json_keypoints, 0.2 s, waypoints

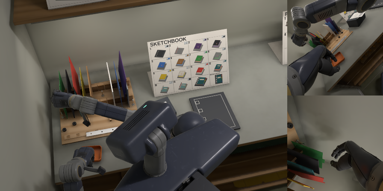R 725 -53 210, 82 -40 -42, 44 90 1, 12, tips 15 34 124, 24 60 125, 7 60 125, -10 40 66, -21 39 59. L 380 43 139, 8 -11 -99, -65 75 -14, 8, tips 15 -31 124, 15 -62 125, 6 -44 74, -10 -40 66, -22 -39 60. Base. Camera -309 316 1422, 48 -41 -77, -68 -73 -4
{"right": {"points": [626.6, -4.8, 260.0, 717.6, -66.9, 209.8, 731.6, -38.6, 210.1], "thumb": [15.3, 33.6, 124.2], "index": [23.7, 60.1, 125.0], "middle": [6.6, 60.2, 125.4], "ring": [-9.7, 39.8, 65.8], "little": [-21.2, 39.2, 59.3]}, "left": {"points": [370.6, 56.7, 257.8, 371.5, 53.6, 137.1, 389.5, 33.0, 140.9], "thumb": [14.9, -30.6, 124.5], "index": [15.3, -62.4, 125.3], "middle": [6.3, -44.0, 74.2], "ring": [-9.8, -40.3, 66.1], "little": [-21.6, -39.1, 59.7]}, "base": [0.0, 0.0, 0.000]}

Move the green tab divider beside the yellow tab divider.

{"right": {"points": [642.4, -3.2, 251.2, 734.6, -63.0, 200.5, 748.4, -34.2, 201.7], "thumb": [15.4, 33.4, 124.2], "index": [23.0, 59.8, 125.1], "middle": [6.3, 60.0, 125.5], "ring": [-9.8, 39.8, 65.9], "little": [-21.3, 39.3, 58.5]}, "left": {"points": [370.3, 56.3, 257.9, 371.3, 53.4, 137.2, 389.4, 32.7, 141.0], "thumb": [14.7, -30.5, 124.3], "index": [14.8, -63.1, 125.3], "middle": [6.3, -43.9, 74.5], "ring": [-9.8, -40.2, 66.4], "little": [-21.3, -39.2, 60.0]}}
